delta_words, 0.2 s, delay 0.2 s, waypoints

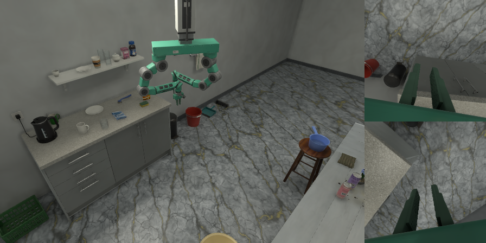R -87 1258 2322, 0 100 0, 99 0 16, 26. L -48 1272 2088, 0 100 0, -80 0 -60, 22. Base. Camera 1411, 0 58 81, 100 1 0

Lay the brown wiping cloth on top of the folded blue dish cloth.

R near 1 tipaway 0 L down 1 tipaway 0 B492435466
